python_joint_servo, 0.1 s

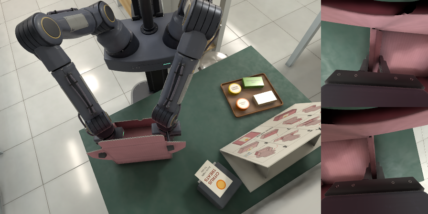R joints 6 54 3 92 -38 39 28, 511 -208 29, 0 0 -100, -3 -100 0, 9. L joints -19 66 0 81 -27 42 39, 516 15 28, 0 -1 -100, -3 -100 1, 26. Torso joints 566. Base. Camera 835 21 886, -48 -2 -87, 11 99 -8
right.servo_j([0.101, 0.937, 0.057, 1.606, -0.655, 0.678, 0.492])
right.gripper.move(0.009)
left.servo_j([-0.324, 1.148, -0.006, 1.419, -0.477, 0.740, 0.674])
left.gripper.move(0.026)
torso.move(0.566)
base.move(0.000, 0.000, 0.000)

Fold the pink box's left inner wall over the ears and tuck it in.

right.servo_j([0.103, 0.935, 0.054, 1.605, -0.658, 0.681, 0.491])
right.gripper.move(0.000)
left.servo_j([-0.328, 1.151, -0.014, 1.416, -0.483, 0.746, 0.678])
left.gripper.move(0.000)
